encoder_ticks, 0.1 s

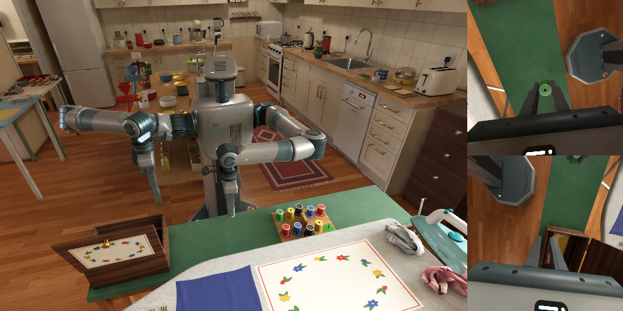R joints 143 63 -121 119 -63 94 -40, 455 -368 1036, 0 1 -100, 100 1 0, 20. L joints 96 4 -85 97 96 -94 -4, 515 -100 903, 0 0 -100, -99 13 0, 29. Torso joints 575. Base. Camera 1237 -273 1633, -81 22 -54, 28 96 -3
3670,2767,674,3405,1335,3120,1595,20,3135,2095,1077,3150,3141,974,1999,29,575,0,0,2048

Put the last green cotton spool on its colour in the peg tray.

3670,2767,674,3405,1335,3120,1596,20,3136,2133,1081,3163,3144,967,1975,25,575,0,0,2048
